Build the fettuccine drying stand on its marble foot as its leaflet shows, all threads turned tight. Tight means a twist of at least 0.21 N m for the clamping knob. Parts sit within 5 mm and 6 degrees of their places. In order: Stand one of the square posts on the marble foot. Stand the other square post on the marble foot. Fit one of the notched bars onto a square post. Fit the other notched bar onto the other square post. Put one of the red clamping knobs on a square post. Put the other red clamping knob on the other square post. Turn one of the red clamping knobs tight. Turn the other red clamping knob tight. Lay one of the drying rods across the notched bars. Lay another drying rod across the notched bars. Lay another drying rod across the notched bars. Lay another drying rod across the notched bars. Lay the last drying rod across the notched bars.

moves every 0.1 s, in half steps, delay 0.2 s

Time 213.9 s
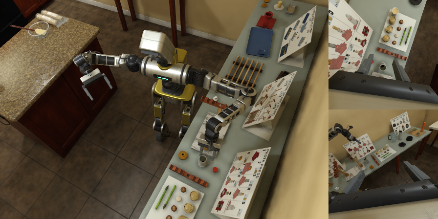C558 R386768443550549429418502443110e346790534 L523817366485591461407500537055e583782437

B499500513
B499500526
L503502501 B500500539
R502502496 B500500550
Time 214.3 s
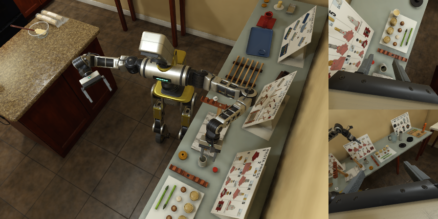C558 R390768438554549432421501439110e345790529 L531816369487591460405500532055e585782440

L503500501 B500500560
B501500568
B501500573
R501500497 B500500576
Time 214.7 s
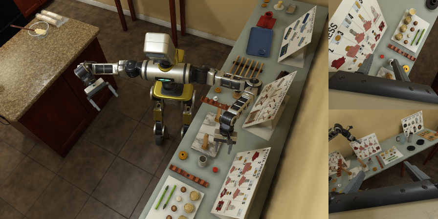C558 R405768423566549443434501425110e344790506 L557816381494591458401500514055e596782461

L501500502 B500500577
B500500576
L500500500 B500500572
B500500565
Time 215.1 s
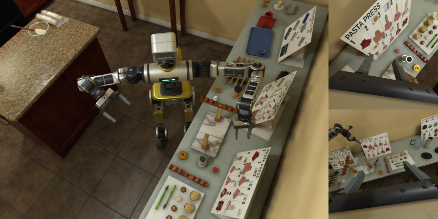C558 R427768409577549459452502412110e349790476 L584817403504591458400500491055e604782489

B500500557
R498500501 L499500498 B500500547
B500500536
B500500523
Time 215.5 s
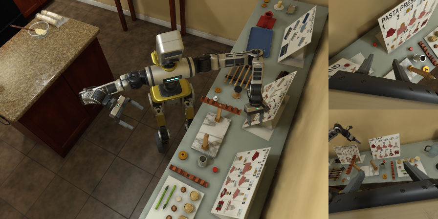C558 R444768403582549472467501406110e357790454 L600817422511591459403500475055e606782512

R497500499 L499500498 B500500510
R496500500 L496500498
hold
hold
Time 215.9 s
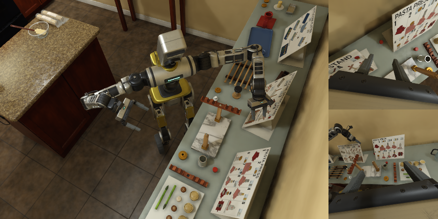C558 R447768402583549474470501405110e360790450 L602817425512591459404500472055e606782517

hold
R514526492502500503460
R526554481501502506460
R538576474504504510460
